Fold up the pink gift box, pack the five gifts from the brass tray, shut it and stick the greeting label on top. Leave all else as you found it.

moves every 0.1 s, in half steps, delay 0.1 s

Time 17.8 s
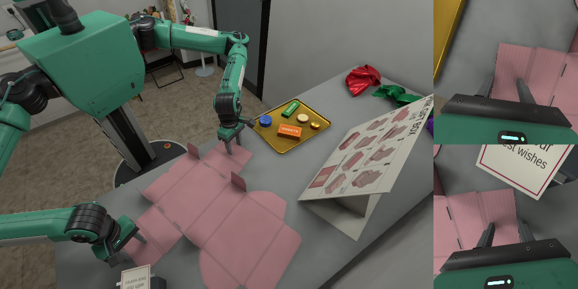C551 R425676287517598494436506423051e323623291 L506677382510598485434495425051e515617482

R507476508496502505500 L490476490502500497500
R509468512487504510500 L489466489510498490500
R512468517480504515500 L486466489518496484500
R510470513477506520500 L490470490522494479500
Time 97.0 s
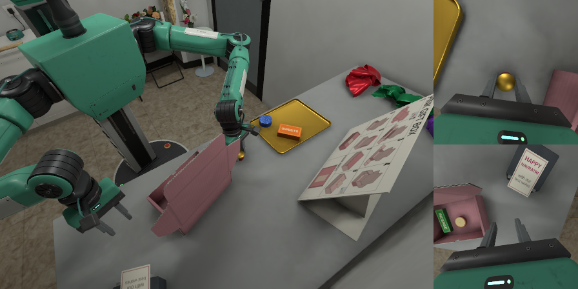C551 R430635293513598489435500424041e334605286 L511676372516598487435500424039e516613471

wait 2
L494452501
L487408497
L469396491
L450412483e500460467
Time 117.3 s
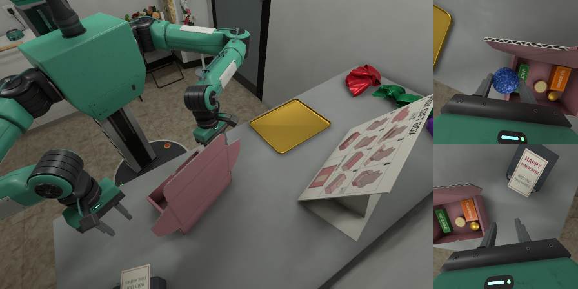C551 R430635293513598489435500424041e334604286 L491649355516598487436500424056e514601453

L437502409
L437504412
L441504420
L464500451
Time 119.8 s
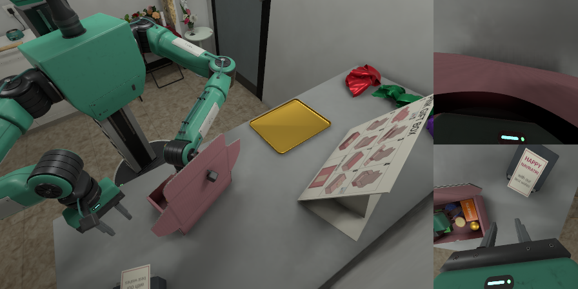C551 R430635293513598489435500424041e334604286 L476674329516598486435500424057e498613424

hold
L500506503500500500514
L500504503500500500508
hold
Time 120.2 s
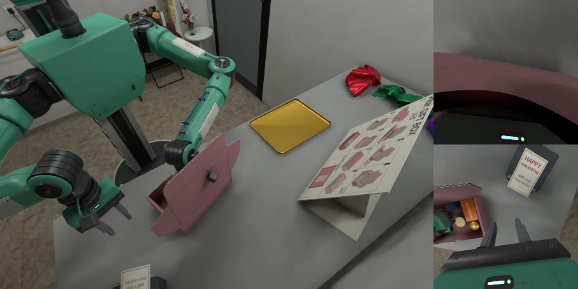C551 R430635293513598489435500424041e334605286 L476674329516598486435500424062e498613424

L500484503
L496440505
R499496504500502500500 L495398509
R504496508500510500500 L500386520502508501500e515440510
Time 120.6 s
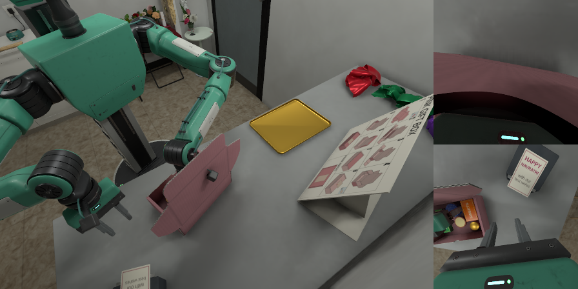C551 R430635293513598489435500424041e334605286 L476670329516598486435500424064e498611425

R512494514500520500500 L507396536503520500490
R521488525502536501500 L522414563504538501500
R527486534502552501500 L534428583505554504493
R530484539502560501500e558486500 L541434593506562505500
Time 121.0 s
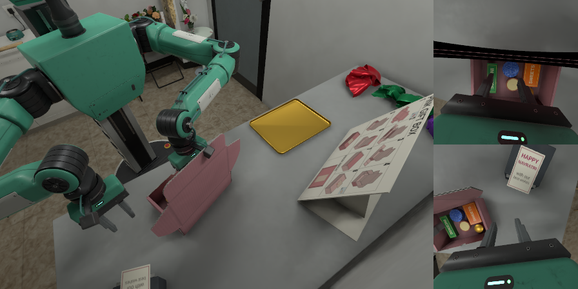C551 R432634295511599488424501436041e338604285 L478647337514598485424501435054e504600432

R531482538503562502500e556462501 L541438596506564502493e541474593
R529480528509564502500e546450500 L541440586503564502500e535478591
R526478515514562498500e533460500 L544444573499564504500e527486582
R522474495525560494500e516484500 L547454547492562507500e519500569
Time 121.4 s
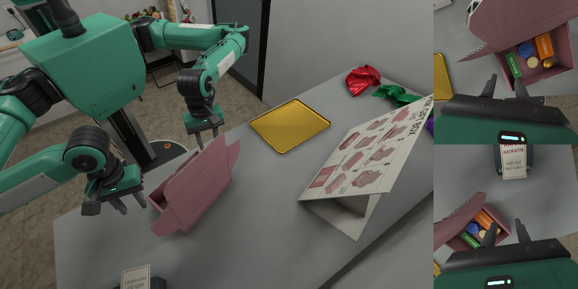C551 R439631302504599487403501477041e350597286 L487634356505599484403501476040e514594452

R520470475533558490500 L549458526485560506500e513506554
R515468458540558488500 L551464510481558505500e511512541
R513466452544556486500 L551464500479558507500e505516529
R513466452545554485500e488508499 L549466496477558510500e503518515
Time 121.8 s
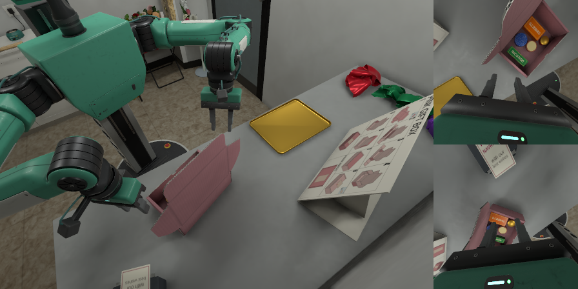C551 R444625298508599508403506522041e350596286 L498625363491596475402497522040e517595465

R518470455544552483495 L547472492475556509496e501518506
R533496468537542486500 L541498474475544509500
R547520479531532486500 L531522458477532507500
R536524490519518492500 L515524468486516504506
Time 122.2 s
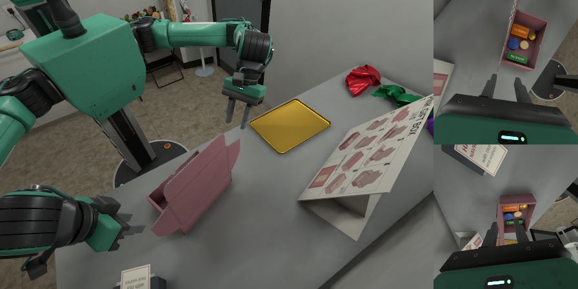C551 R447620289524592531417503556036e347599285 L508620361475591466417497555040e517599467

R514510498 L504508488493506502500
hold
hold
hold
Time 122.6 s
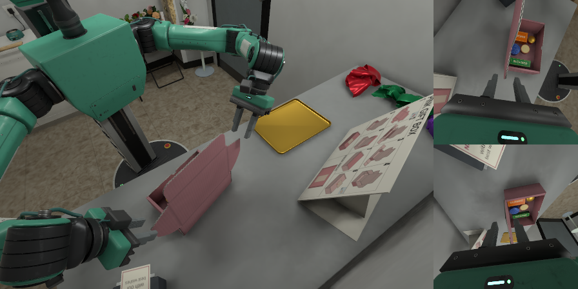C551 R453623286532587538424500565036e348602286 L511623355467586462424500565036e516603464

hold
hold
hold
hold
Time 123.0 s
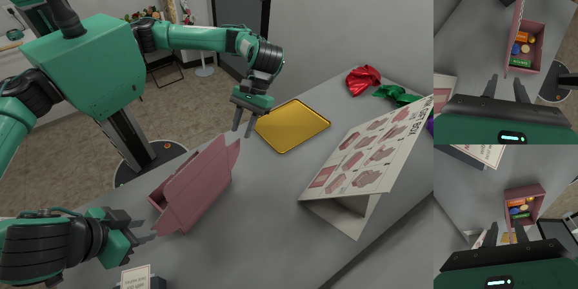C551 R453624286532587538424500564036e348602286 L511623355467586462424500565036e516603464

hold
hold
R499496504
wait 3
R507522511500500500494 L491522493500500500493
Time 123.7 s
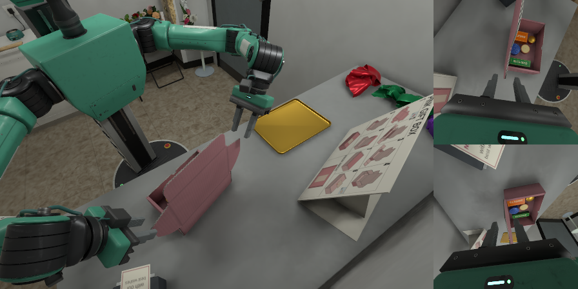C551 R453623287532587538424500564036e348602286 L511623355468586462424500565036e516603464

R517544521500500500486 L481544482500500500486
R520554523 L477554477
R518548522 L479548478
R509530517 L484530488
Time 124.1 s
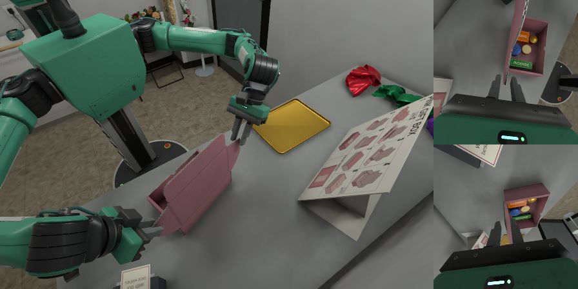C551 R456631290532587538424500565022e350605286 L508631352467586462424500565022e515607462

hold
R498498503
hold
R499498502500500500478 L500500503501500498478
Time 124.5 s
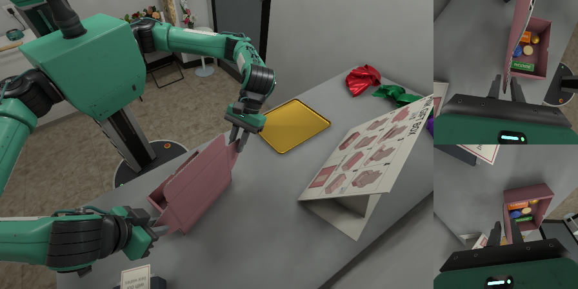C551 R457635292532587538424500564022e350607286 L506635350467586462424500565022e515609461

hold
L499498502
hold
hold
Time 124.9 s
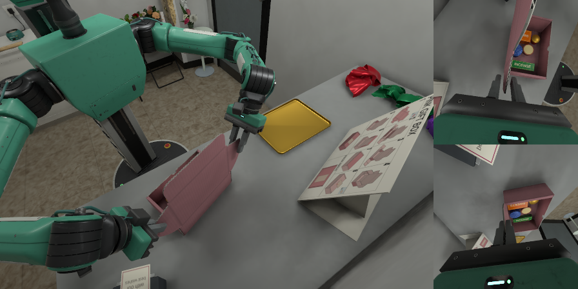C551 R457635292532587538424500564002e350607286 L506635350468587462424500565022e515609461

hold
hold
hold
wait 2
R494498511500530497500 L491498508497470500500e506494525
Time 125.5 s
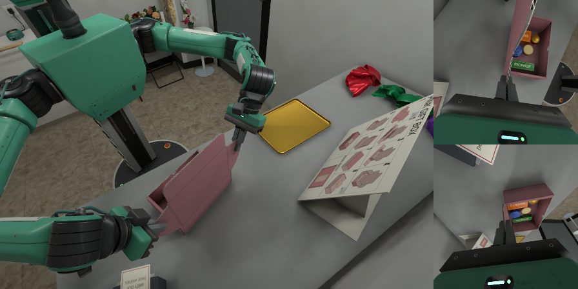C551 R457635292532587538424499564002e350607286 L506635350468587462424500565002e515609461

R486498517500558497500 L483498512497440500500e509492543
R483498525501570498500 L476498514498428499500e506500538
R489498524503570500500 L477498510499428502500e504494521
R493498525503570500500 L478500505500430503500e502488504
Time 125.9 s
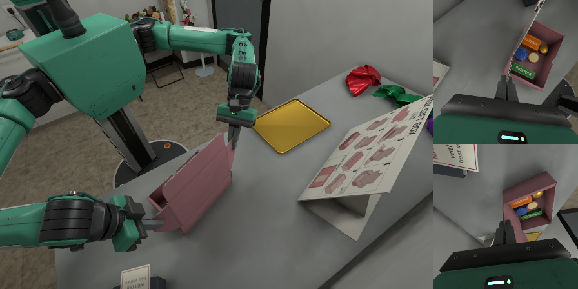C551 R455635294544587524451501587002e340606286 L503635351484587453406501534002e516608468

R495498526502570501500 L476498501502430501500
R497498526502570501500 L476498499502428501500
R500500526502568501500 L475500496502430501500
R503498525503570500500 L477500494500430500500
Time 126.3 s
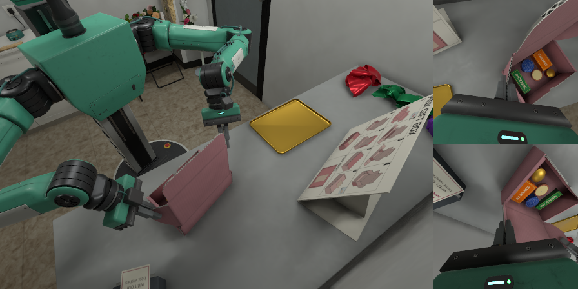C551 R454635299550586498502501600002e336604286 L498635352510586450402500481002e516605467

R506500525503568500500 L479500491500432500500
R510500523502570501500 L481498488502430501500
R512500520503564502500 L483498486502436501500
R507500513502540501500 L489498494500460500500e484492452
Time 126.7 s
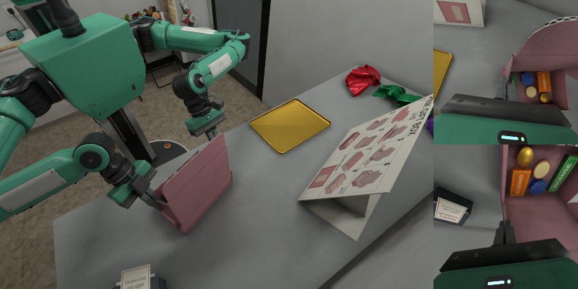C551 R456635304543586473553500585002e347604286 L494635349534586462426500433002e513604453

R502500507
L499498502
L499498502
hold
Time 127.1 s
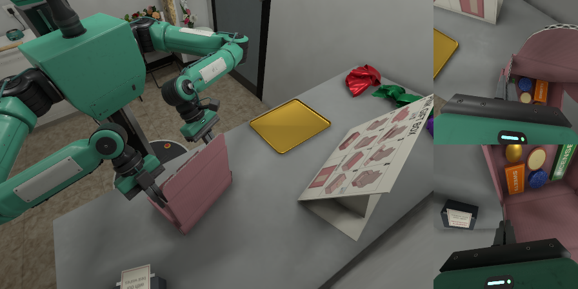C551 R457635305538586465567500574002e353604286 L492635348540586469438500421002e512603447

hold
hold
L497500500
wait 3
R495500493502470501500 L507500508502532501500
R488500486502438501514 L514500514502562501514
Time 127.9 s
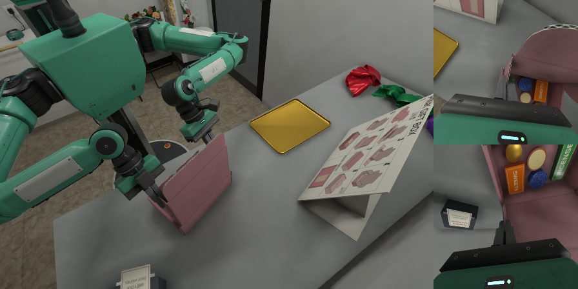C551 R456635305538586466565501576002e353604286 L493635348539586468437500422002e511603447

R489500481500426500500e428496494 L518500516500574500500
R489496479500428500526e443498498 L519496515500572500519
R486482476500428500500e454498500 L521484519500572500500
R480468477500432500512 L523468526500568500512
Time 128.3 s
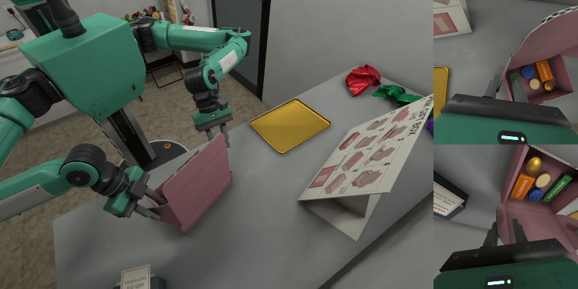C551 R454635300549587492516500599032e339604285 L496635351517587453406500467032e516604462

R469444475498442499500 L518442535502558501500
R460428476498450499500 L513418538502546501500
R461438479496448502500 L501410524507540501500
R468456480493442505492 L493412505513540503497
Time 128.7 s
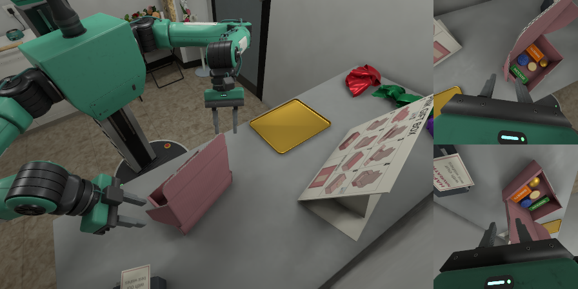C551 R447623295549587513473501596044e331601286 L500621358497587451400500507044e517601472

R476476479491434505500 L487418484518540504500
R482488481489430504486 L485424473520540503500e483442418
R488494486486430499500 L481436470518536499500e477440416
R492496491482434491493 L478448467512530497500
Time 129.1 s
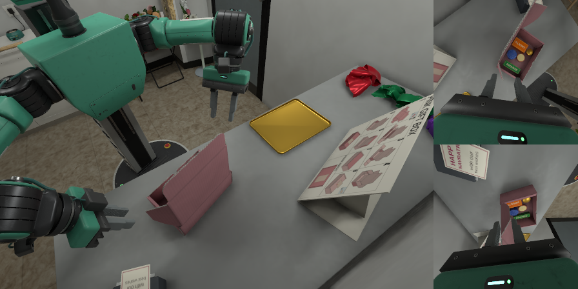C551 R442618290535589528430505572026e334599285 L498604354482592467407495536041e516590460

R498504493475438480500 L477466464508522493500
R504510495472442471496e492512501 L477478459502516491500
R508514496473442466500e486516502 L476490456500512490500
R510516497472444465496e483518502 L478494457499510489500
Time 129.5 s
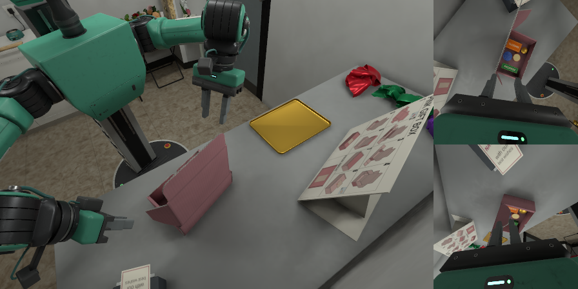C551 R442620289536589529410525535015e335601285 L494598346481595474413496549041e510582446

R511516499471444462500 L478496457499510489500
R511516499471444462500 L476494456499510489500
R510516497471444462500 L476492456497512490500
R510514497473448466500 L477494459497510490500
